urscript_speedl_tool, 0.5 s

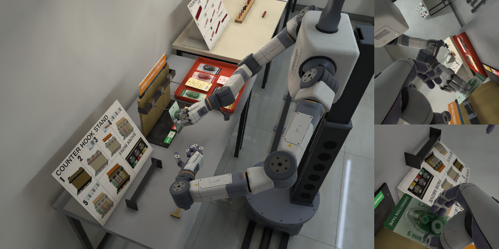R -35 1019 1023, -80 46 39, -43 1 -90, 37, tips 15 18 124, 23 70 125, 6 71 125, -10 43 56, -22 41 51. L -13 965 783, -45 18 87, -89 0 -46, 49, tips 15 -15 124, 24 -79 125, 6 -80 125, -10 -40 66, -22 -39 60. Base. Camera 1182, 0 72 69, 100 0 0

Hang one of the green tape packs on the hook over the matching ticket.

speedl(in_tool([-0.003, 0.008, 0.015, -0.06, -0.13, 0.00]), a=5) # right
rq_move(195) # right
set_thumb([0.000, 0.000, 0.000]) # right
set_index([0.000, 0.000, 0.000]) # right
set_middle([0.000, 0.000, 0.000]) # right
set_ring([0.000, 0.000, 0.000]) # right
set_little([0.000, 0.000, 0.000]) # right
speedl(in_tool([0.000, 0.000, 0.000, 0.00, 0.00, 0.00]), a=5) # left
rq_move(123) # left
set_thumb([0.000, 0.000, 0.000]) # left
set_index([0.000, 0.000, 0.000]) # left
set_middle([0.000, 0.000, 0.000]) # left
set_ring([0.000, 0.000, 0.000]) # left
set_little([0.000, 0.000, 0.000]) # left
set_base([0.000, 0.000, 0.000])
